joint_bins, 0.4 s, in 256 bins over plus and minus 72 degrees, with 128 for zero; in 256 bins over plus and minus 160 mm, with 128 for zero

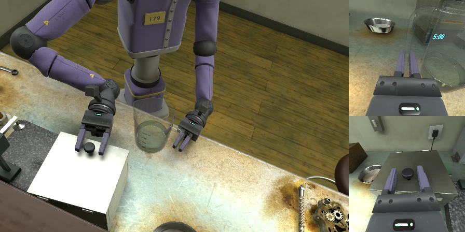R joints 41 66 -78 120 -35 -86 -71, 396 -299 182, 87 -49 -4, -49 -87 0, 44. L joints 13 6 -28 69 125 -32 62, 399 -46 55, 61 -79 0, -79 -61 1, 10. Torso joints 486. Camera 754 -333 802, -49 34 -80, 39 91 15

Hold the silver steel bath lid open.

128 128 128 128 127 128 128 15 127 131 126 135 127 132 134 0 128
